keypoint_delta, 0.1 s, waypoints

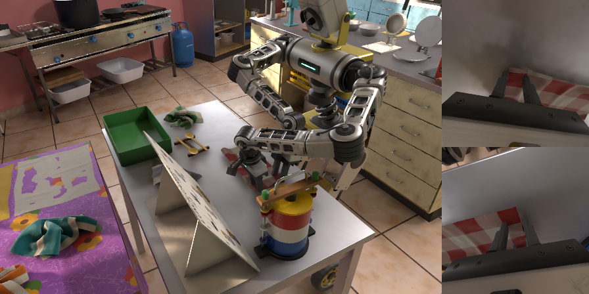R 177 736 908, -18 98 -9, 45 0 -89, 31. L 98 740 868, 19 98 10, -45 0 89, 31. Base. Camera 757, -2 56 83, 100 4 0

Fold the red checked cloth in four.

R499500499502501501502501501 L500502499 B499500500
